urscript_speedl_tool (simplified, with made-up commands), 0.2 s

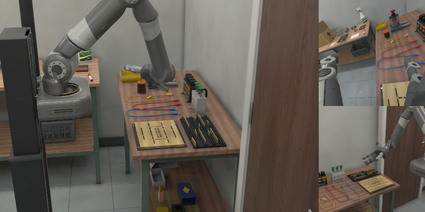R -66 640 1962, -31 33 89, 89 43 15, 152, tips 0 -93 176, 30 125 157, 0 90 178, -30 125 157. Base. Camera 911, 0 38 93, 100 -1 0

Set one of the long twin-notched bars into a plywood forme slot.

speedl(in_tool([-0.085, 0.042, 0.033, 0.00, 0.00, 0.00]), a=5)
rq_move(0)
set_thumb([0.000, 0.000, 0.000])
set_index([0.000, 0.000, 0.000])
set_middle([0.000, 0.000, 0.000])
set_ring([0.000, 0.000, 0.000])
set_base([0.000, 0.000, 0.00])
